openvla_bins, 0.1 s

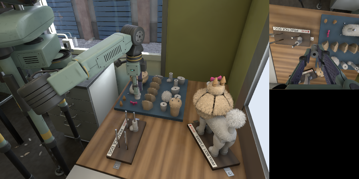R 10 -3 771, 7 81 58, 23 -58 78, 21. Base. Camera 631, -7 -82 -57

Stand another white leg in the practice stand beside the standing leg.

118 135 115 128 132 131 38 128 128 128
